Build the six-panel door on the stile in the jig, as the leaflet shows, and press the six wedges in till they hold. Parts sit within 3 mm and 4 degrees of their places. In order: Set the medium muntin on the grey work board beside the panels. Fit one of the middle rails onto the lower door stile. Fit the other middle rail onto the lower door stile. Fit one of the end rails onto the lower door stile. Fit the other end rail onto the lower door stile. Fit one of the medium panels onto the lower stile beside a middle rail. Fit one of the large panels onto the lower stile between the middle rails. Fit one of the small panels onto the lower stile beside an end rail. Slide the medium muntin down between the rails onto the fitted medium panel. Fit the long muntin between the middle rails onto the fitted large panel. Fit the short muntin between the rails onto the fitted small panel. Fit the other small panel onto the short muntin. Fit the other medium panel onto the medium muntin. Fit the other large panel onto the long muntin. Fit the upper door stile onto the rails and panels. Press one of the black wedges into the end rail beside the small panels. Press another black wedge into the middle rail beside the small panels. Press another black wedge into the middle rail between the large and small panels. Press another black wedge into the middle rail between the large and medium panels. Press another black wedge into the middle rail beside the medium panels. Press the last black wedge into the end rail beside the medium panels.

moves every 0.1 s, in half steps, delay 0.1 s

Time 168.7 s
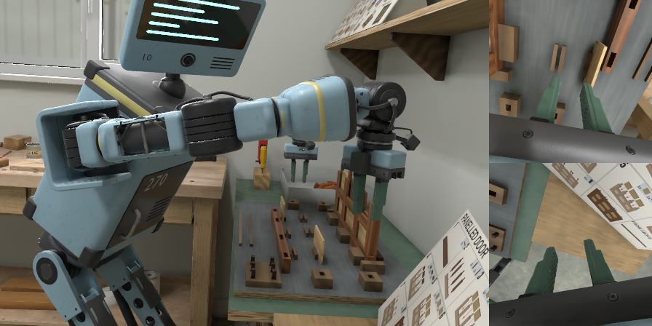C511 R563562456500600499556499417035e489522445 L553589635500600500400500501027e496541687

L462556506
L482546503
L496530500
L500514500
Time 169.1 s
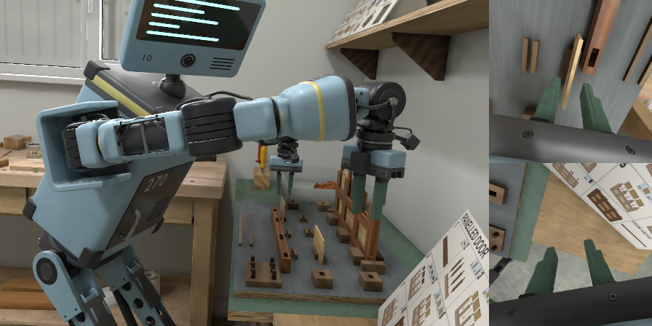C511 R563562456500600499556499417035e489522445 L544601637499600500400499502027e487545689

hold
hold
L500514500
L500530500
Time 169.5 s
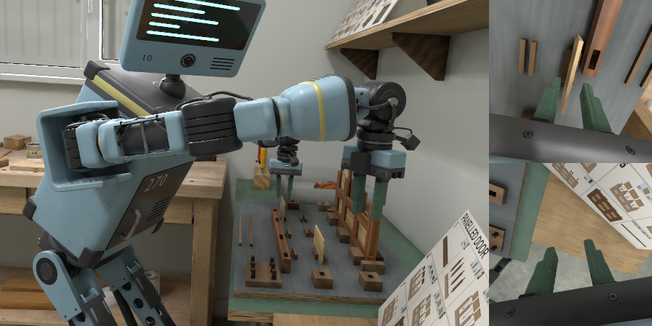C511 R563562456500600499556499417035e489522445 L544603637499600500400499501027e487544689

L500536500
L500532500500500500473
L500520500
L500508500
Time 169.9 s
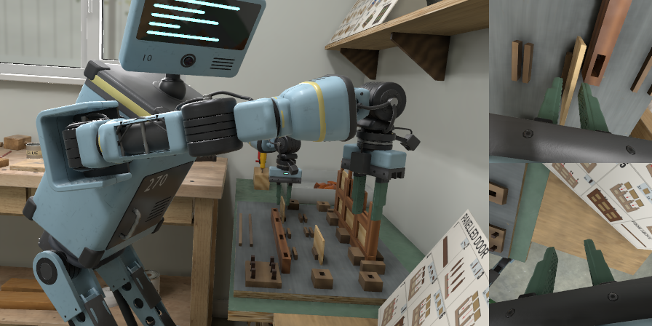C511 R564562456500600499556499417035e489522445 L543610637499600500400499501015e488544689

L500502500
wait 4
L500498500
L500482500
L501462497
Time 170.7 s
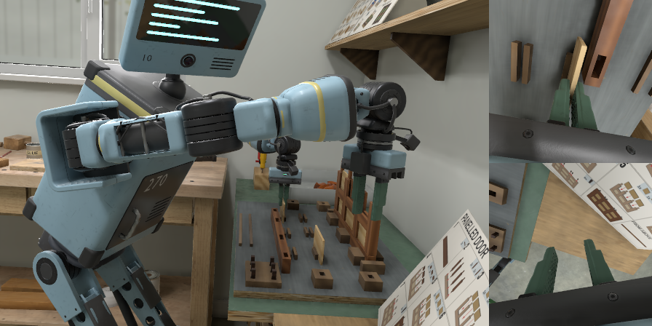C511 R564562456500600499556499417035e489522445 L543610637499600500400499501005e488544689

L510446486
L519438471
L534440449
L546446429
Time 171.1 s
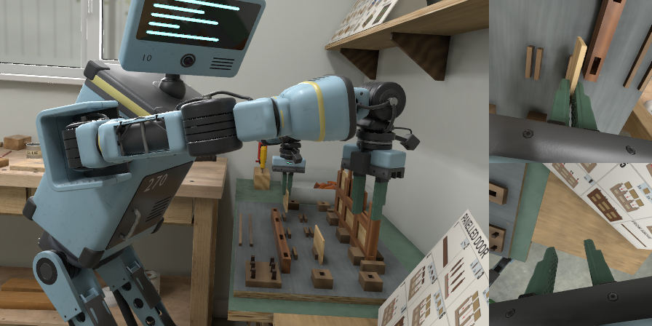C511 R563562456500600499556499417035e489522445 L546598632499600500400499501005e491543688

L549448421
Re501500502 L551448421e589466452
Re501500502 L551448421e584460445
L549450421e575462439
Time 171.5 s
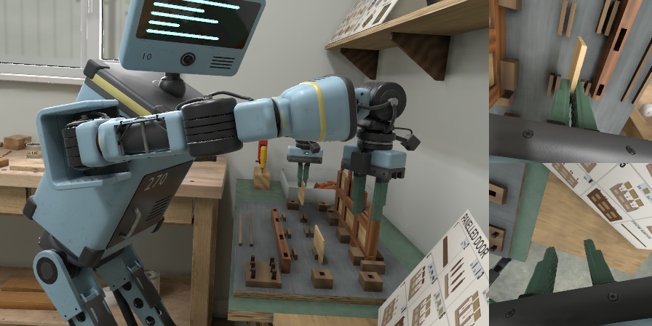C511 R564562456500600499556499417035e489522445 L558586615499600500400499501005e511538679

L549450421e570466437
L551448421e564462433
L551448421
L549448421
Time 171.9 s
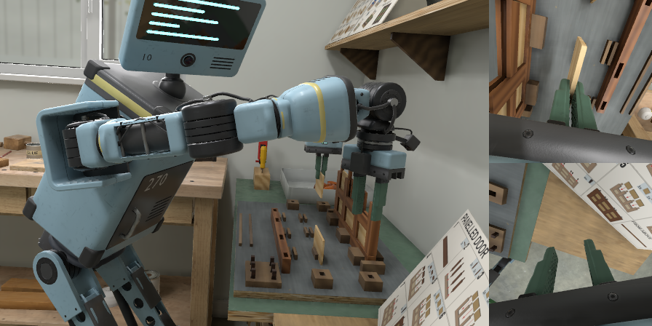C511 R564562456500600499556499417035e489523445 L569575598499600501400499501005e527529665

L549450421
L552450423
L551450421
L549448421
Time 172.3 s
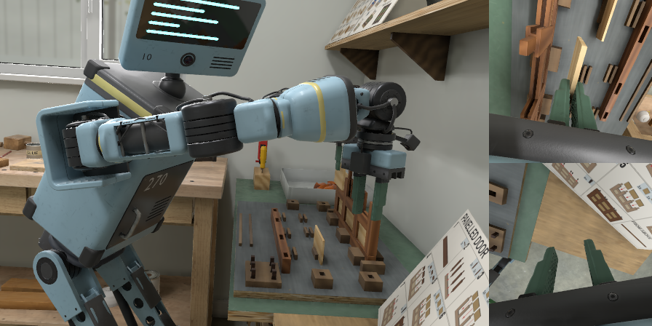C511 R564562456500600499556499417035e489522445 L580563580499600501400499501005e538522646

L550448423
L549452426
L542464435
L532478449
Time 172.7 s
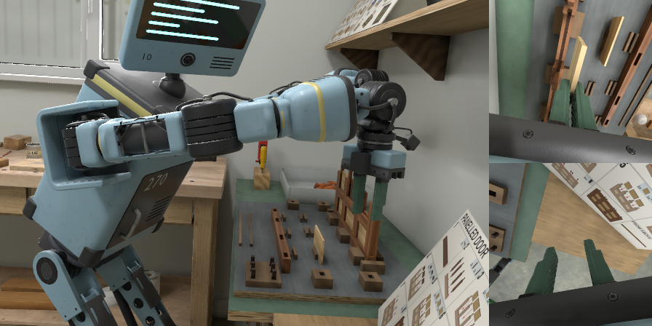C511 R564562456500600499556499417035e489522445 L591553564499600501400499501005e545516625

L520502469
L511520485
L505518496
L502506499
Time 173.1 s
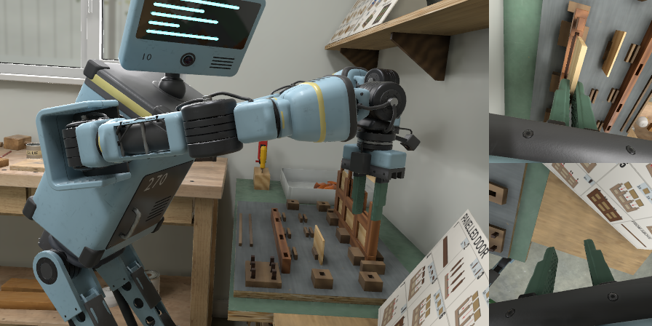C511 R564562456500600499556499417035e489522445 L595554557500600501400500501005e546516614

hold
hold
L500514500e498498505
L500528500
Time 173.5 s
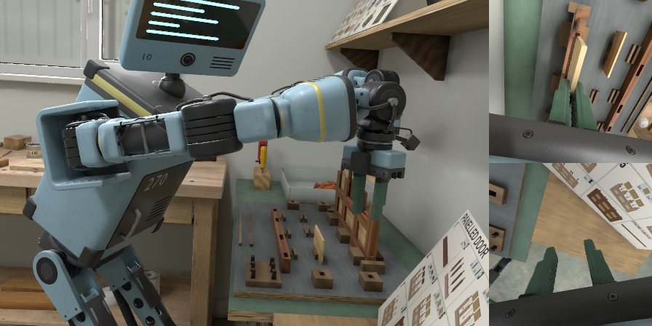C511 R563562456500600499556499417035e489522445 L595554557500600501400500501005e546516614

L501540502
L500548500
L500544500
L500532500
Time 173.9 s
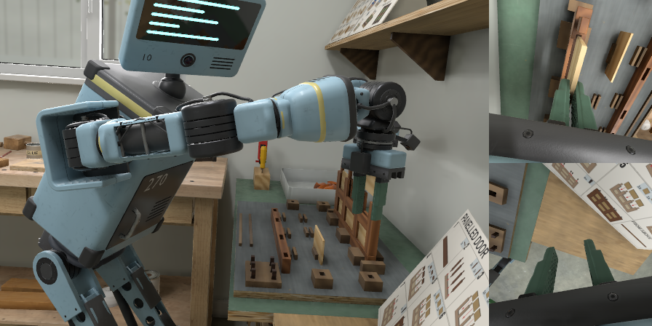C511 R564562456500600499556499417035e489523445 L595564557500600501400500501005e547519616

L500530500
L500536500
L500546500
L501554502
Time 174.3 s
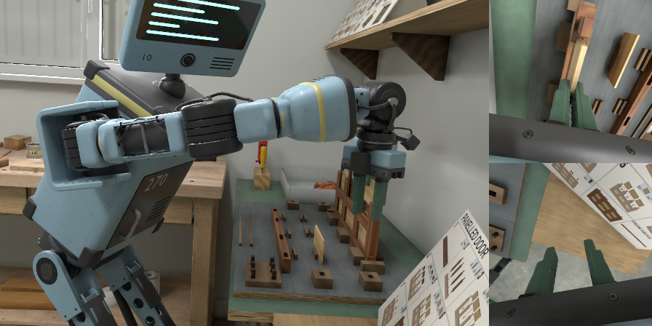C511 R563562456500600499556499417035e489523445 L595571557500600501400500501005e547522617

L500544500
L500530500
L500520500
L498518501
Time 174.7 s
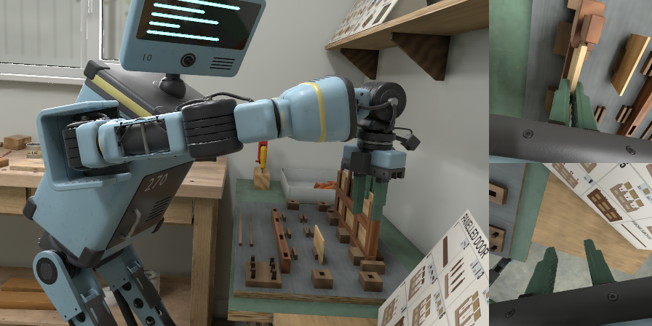C511 R564562456500600499556499417035e489523445 L595580558500600501400500501005e548527618

hold
hold
hold
L502504499500500500519
hold
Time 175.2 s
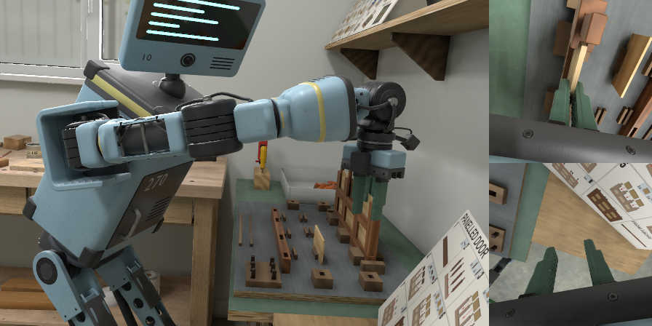C511 R563562456500600499556499417035e489523445 L595581558500600501400500501005e548528619

L500502500
hold
L500488500
L500474500
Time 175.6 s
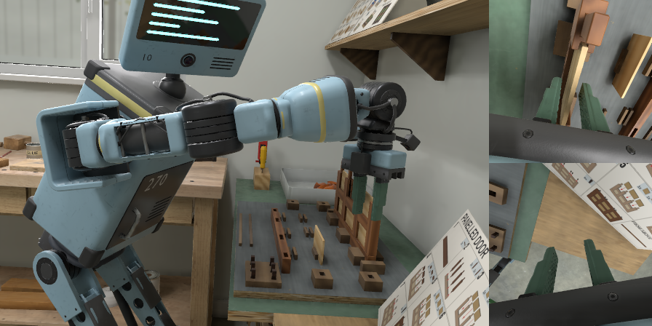C511 R564562456500600499556499417035e489523445 L595582558500600501400500501024e548528619

L497458499
L496448500500500500503
L487456499
L473478497
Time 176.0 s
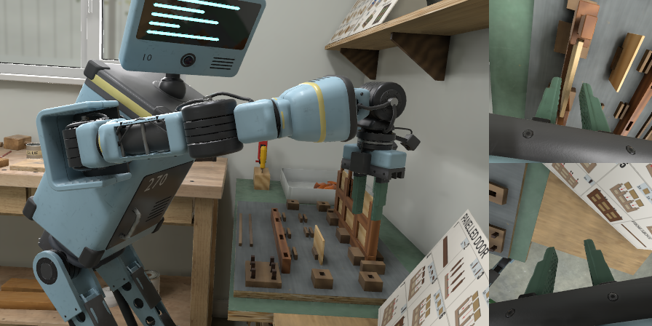C511 R564562456500600499556499417035e489523445 L594573558500600501400500501027e548524618

L458506497
L445532495
L436552494e497512531
L430562495
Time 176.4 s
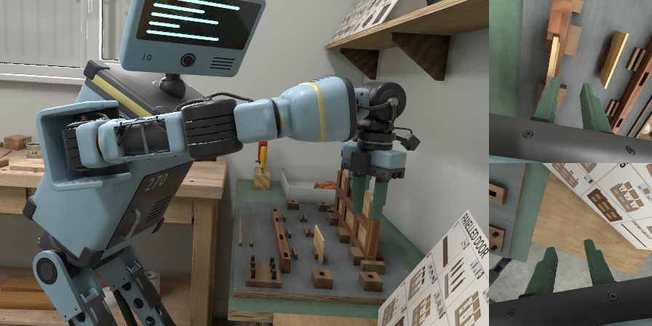C511 R564562456500600499556499417035e489523445 L586574557500600501400500501027e547524623

L427566493
L429566493
L436564494
L449568496
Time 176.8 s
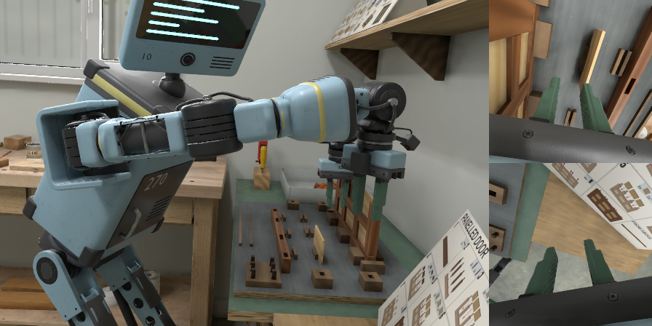C511 R563562456500600499556499417035e489522445 L570588555500600501400500501027e547529628

L469562497
L487548499
L496530500e501508497
L500514500
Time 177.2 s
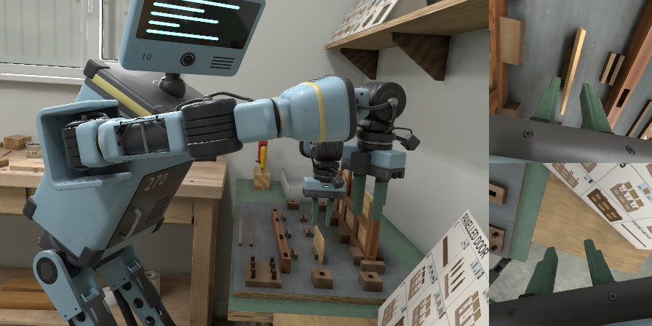C511 R564562456500600499556499417035e489522445 L562601555500600501400500501027e547535629

hold
hold
hold
L500514500
L500530500
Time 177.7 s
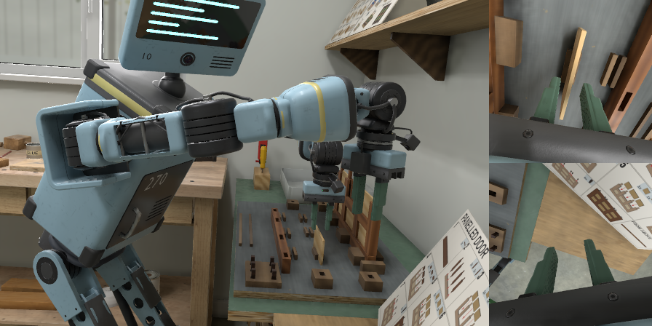C511 R564562456500600499556499417035e489522445 L562603555500600501400500501027e547535629

L499536498
L501532497501500502473
L500520500
L500508500
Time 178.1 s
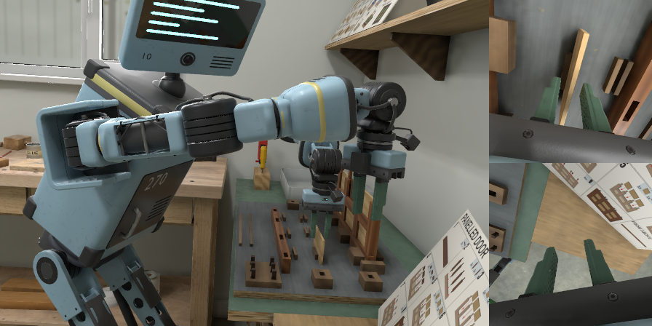C511 R564562456500600499556499417035e489522445 L562610555499600501400499501020e548538628

hold
hold
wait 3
L500498500
L500484500
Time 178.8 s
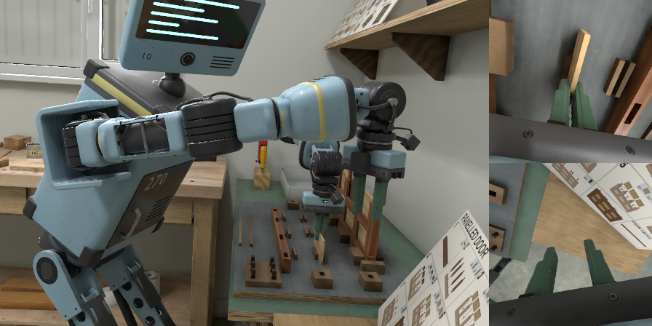C511 R563562456500600499556499417035e489522445 L562610555499600501400499501005e548539628

L500464500
L501444504
L505428509
L513416517e492460518
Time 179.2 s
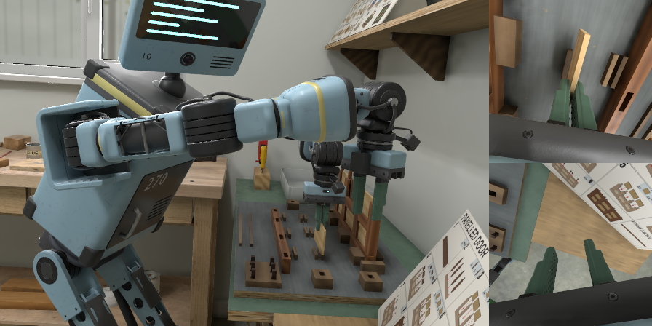C511 R564562456500600499556499417035e489522445 L562601555499600501400499501005e547535629

L523414528e490456519
L532418539
L540424549
L545434556
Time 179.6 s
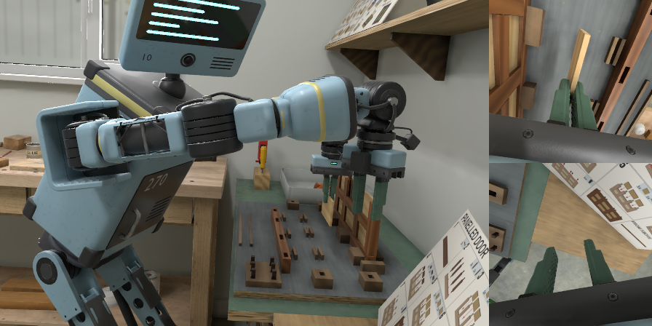C511 R563562456500600499556499417035e489522445 L568583562499600501400499501005e545527634

L548438559
L548440559
L549440561
L549438561
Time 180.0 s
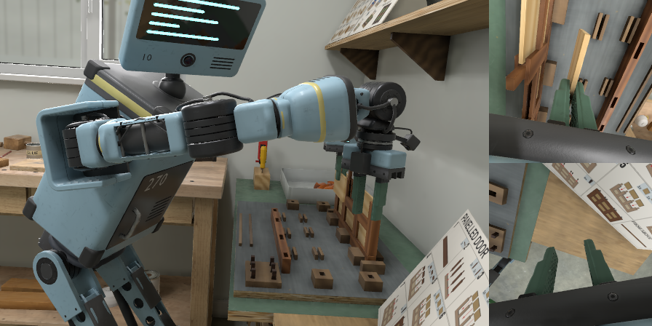C511 R564562456500600499556499417035e489523445 L579569575499600501400499501005e542523640

L548440559e490476508
L547442557e491474504
L545444556
L537460546
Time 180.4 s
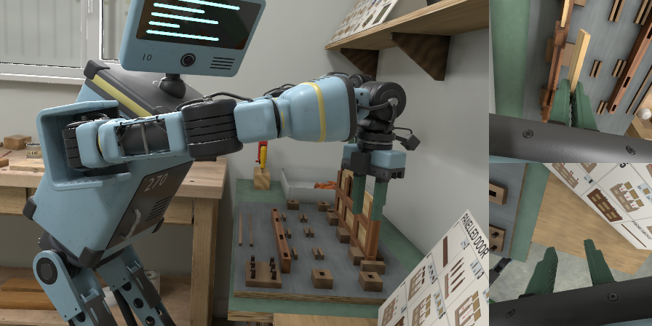C511 R563562456500600499556499417035e489523445 L589555588499600500400499501005e539519643

L528478534
L519502521
L510518509
L504516505
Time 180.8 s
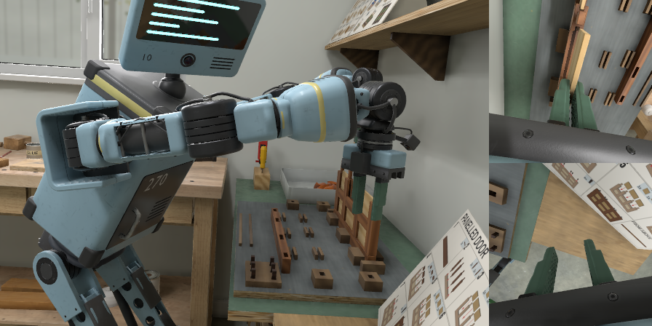C511 R563562456500600499556499417035e489523445 L595553595499600501400499501005e539517642

L501506502
hold
hold
L500512500
L500528500
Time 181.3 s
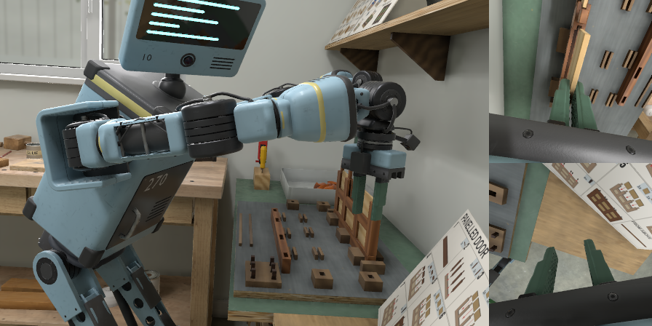C511 R563562456500600499556499417035e489523445 L595554595499600501400499501005e539518643

L500542500
L500548500
L500542500
L500530500499500498500
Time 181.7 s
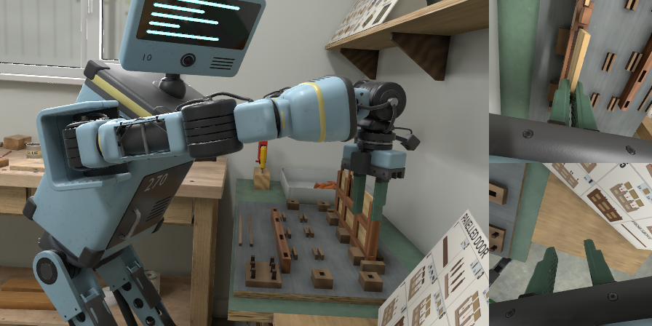C511 R564562456500600499556499417035e489523445 L595562595499600501400499501005e539522645

L498530501
L500536500
L500548500
L500554500
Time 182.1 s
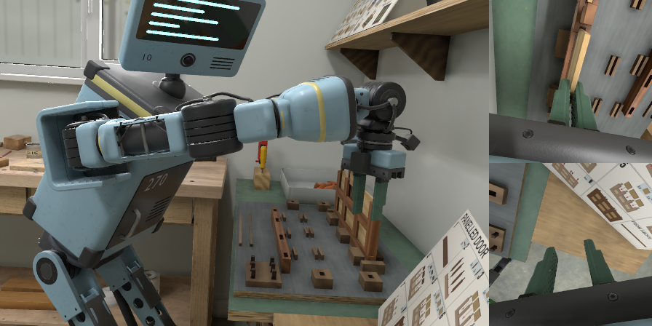C511 R563562456500600499556499417035e489523445 L595570595500600501400500501005e539525647

L500544500e500510504
L500528500
L500518500
L498518501
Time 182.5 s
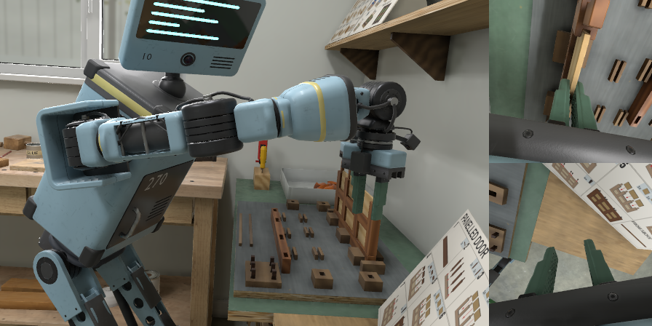C511 R564562456500600499556499417035e489522445 L595579595500600501400500501005e539528647

L500510500
hold
hold
L500502500500500500519
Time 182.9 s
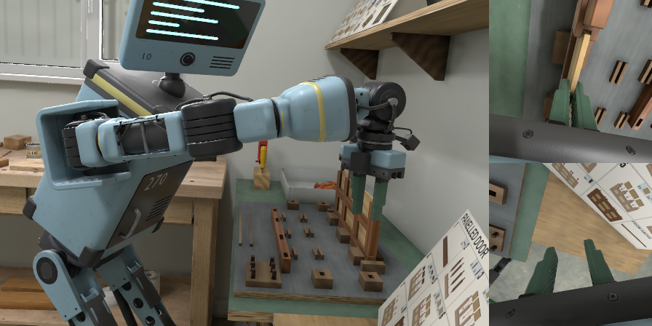C511 R563562456500600499556499417035e489522445 L595581595500600501400500501005e539529648

hold
hold
L500500500
L500490500
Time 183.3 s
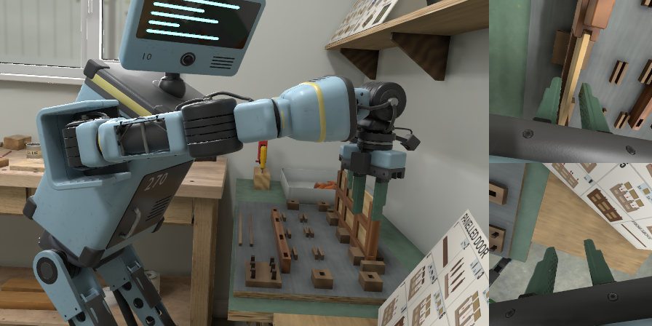C511 R564562456500600499556499417035e489522445 L595582595500600501400500501024e539529648

L500472500
L497456499500500500516
L493446498
L481454494
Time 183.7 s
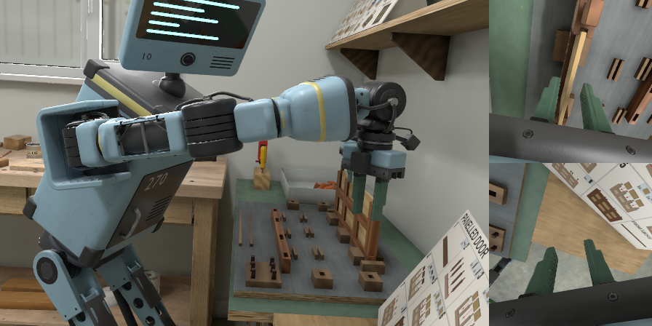C511 R564562456500600499556499417035e489522445 L594575595500600501400500501035e539527648

L464476490
L446504486
L431530481
L419546479
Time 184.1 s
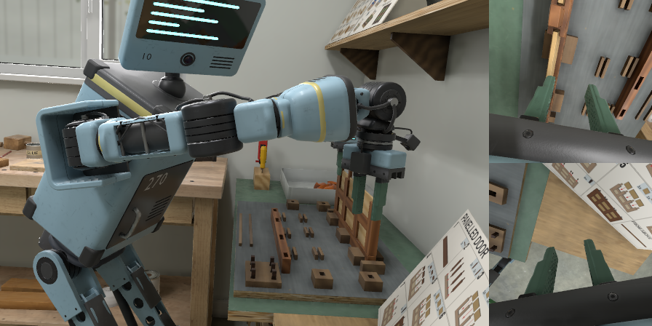C511 R564562456500600499556499417035e489522445 L585572592500600501400500501040e537526650

L417552478e483510528
L416552476
L416552476
L416552476
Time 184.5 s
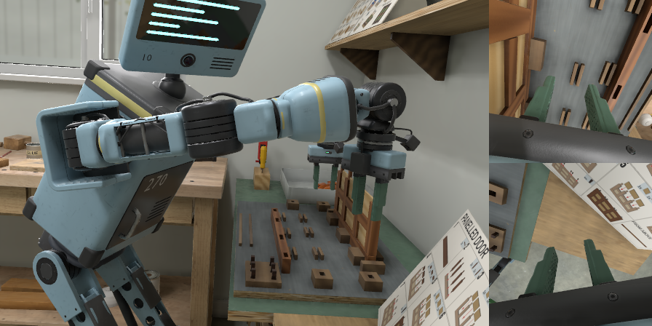C511 R563562456500600499556499417035e489523445 L566583587500600501400500501040e534529656

L415552479
L417552478
L416552476
L423554478
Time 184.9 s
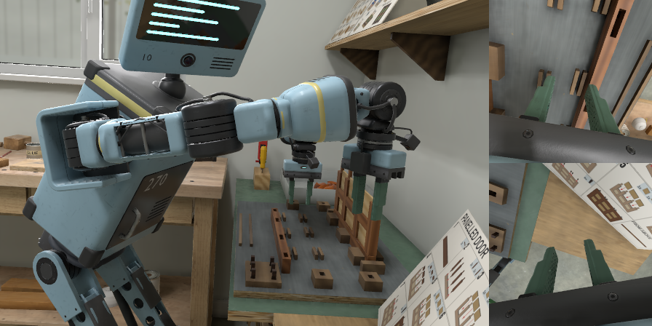C511 R563562456500600499556499417035e489523445 L548594583500600501400500501040e533533658

L440558482e511516489
L462556489e510514488
L481548496
L496532500
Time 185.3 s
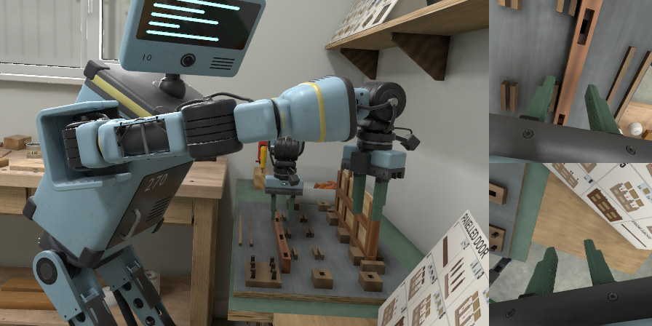C511 R563562456500600499556499417035e489523445 L536606579500600501400500501040e536537655

hold
hold
hold
L500500500
L500504500
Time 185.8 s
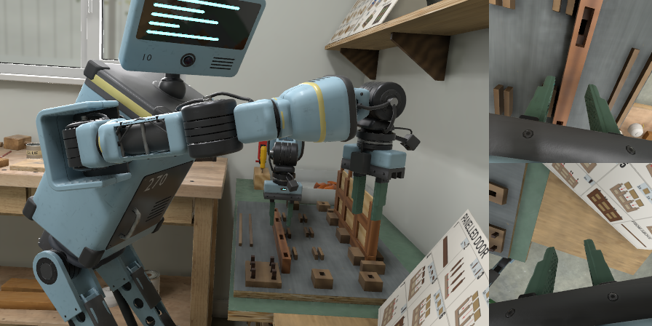C511 R563562456500600499556499417035e489523445 L536609579500600501400499501040e536538654

L500518500
L500532500
L500536500
L500534500500500500460
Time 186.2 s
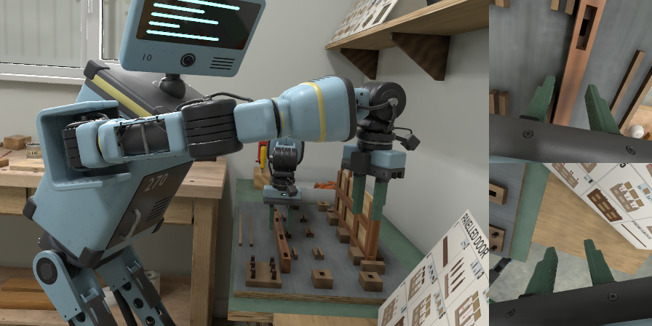C511 R563562456500600499556499417035e489523445 L536614579499600501400499501040e537540654

L500522500
L500510500
hold
hold
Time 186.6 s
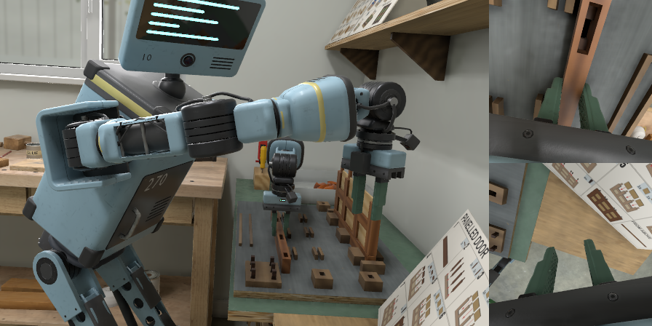C511 R563562456500600499556499417035e489523445 L536618579499600501400499501022e537542653

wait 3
L500500500
L500486500
L503464501
L511442502
L526428505e490464514
